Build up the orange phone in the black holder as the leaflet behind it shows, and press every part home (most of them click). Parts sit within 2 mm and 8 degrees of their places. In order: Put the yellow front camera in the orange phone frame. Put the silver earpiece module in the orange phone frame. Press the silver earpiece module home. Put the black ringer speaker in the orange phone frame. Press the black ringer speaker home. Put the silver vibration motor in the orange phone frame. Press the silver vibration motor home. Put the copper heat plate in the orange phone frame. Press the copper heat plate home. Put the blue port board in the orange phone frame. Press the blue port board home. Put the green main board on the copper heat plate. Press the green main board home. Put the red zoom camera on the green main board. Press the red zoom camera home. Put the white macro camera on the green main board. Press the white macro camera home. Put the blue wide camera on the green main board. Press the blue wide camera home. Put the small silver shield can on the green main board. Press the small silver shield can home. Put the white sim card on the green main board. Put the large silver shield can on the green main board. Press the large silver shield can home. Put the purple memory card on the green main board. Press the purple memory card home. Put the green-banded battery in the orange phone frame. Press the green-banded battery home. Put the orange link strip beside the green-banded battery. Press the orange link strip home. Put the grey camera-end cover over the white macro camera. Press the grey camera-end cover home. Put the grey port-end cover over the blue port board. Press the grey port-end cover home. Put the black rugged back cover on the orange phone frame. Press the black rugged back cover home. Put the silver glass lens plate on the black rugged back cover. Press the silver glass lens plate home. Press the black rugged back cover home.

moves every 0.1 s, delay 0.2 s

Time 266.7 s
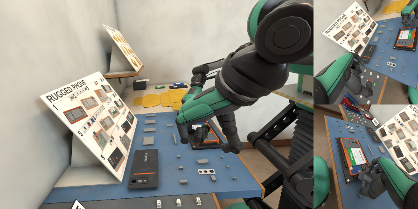C519 R542580430511599494436502423014t517526607i518566608m506544568r490541560l479540554e620520494 L523546323510599511575500434036t515488612i515418613m506457574r490460566l478460559e602531261

R502500491500481500500
R501500491500480500500
R501500492500480500500
R502500492501480500500
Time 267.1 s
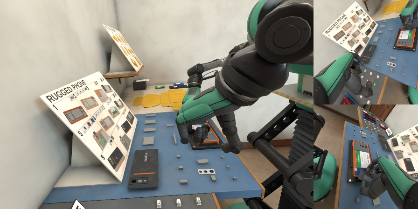C519 R543580426512599498459503409014t517526607i518566608m506544568r490541560l479540554e613522493 L523546323510599511575500434036t515488612i515418613m507457574r490460566l478460559e602531261

R502500491501480500500
R502500491500480501500
R502501492500482501500
R502503493500487500500
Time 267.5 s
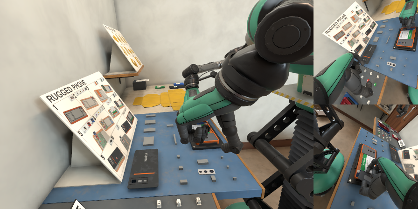C519 R543580423512599502487504401014t517526607i518566608m506544568r490541560l479540554e607527490 L523546323510599511576500434036t515488612i515418613m506457574r490460566l478460559e602531261

R502505494500492500500t501501499i500497499
R501504496
hold
hold
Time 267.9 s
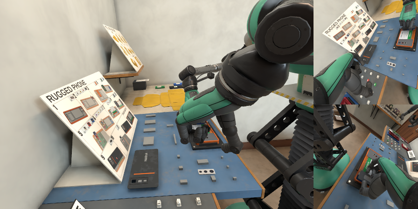C519 R544582421511599504504504400014t518526607i518566608m506544568r490541560l479540554e604530488 L522546323510599511575500434036t515488612i515418613m506457574r490460566l478460559e602531261

hold
R501502501501500500500
R501504501501499501500
R501505501
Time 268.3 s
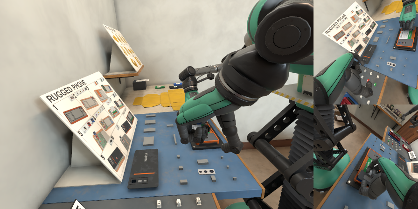C519 R544582421511599504504504400014t518526607i517566608m506544568r490541560l479540554e604530488 L523546323510599511576500434036t515488612i515418613m506457574r490460566l478460559e602531261

R501504501500499501500
hold
R500501500
hold
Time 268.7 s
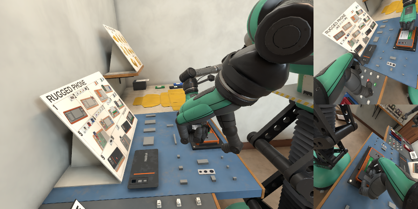C519 R544584421510599505505504400014t518526606i517566608m506544568r490541560l479540554e604530488 L523546323510599511575500434036t515488612i515418613m506457574r490460566l478460559e602531261

hold
hold
R500499500500499500500
hold
